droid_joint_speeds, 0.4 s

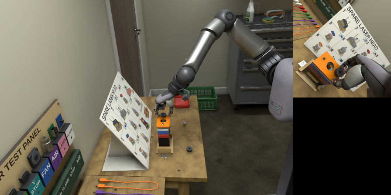R joints 140 21 31 107 -93 -40 87, 547 -91 155, 0 0 -100, 99 -14 0, 22, tips 13 15 104, 13 64 105, 5 37 62, -9 34 55. Torso joints 749. Base. Camera 586 770 734, 3 -87 -49, -100 2 -10

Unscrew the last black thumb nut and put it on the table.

[0.10, -0.04, 0.07, 0.24, -0.09, -0.08, 0.27, 0.72, 0.000, 0.000, 0.000, 0.000, 0.000, 0.000, 0.000, 0.000, 0.000, 0.000, 0.000, 0.000, -0.002, 0.000, 0.000, 0.000]
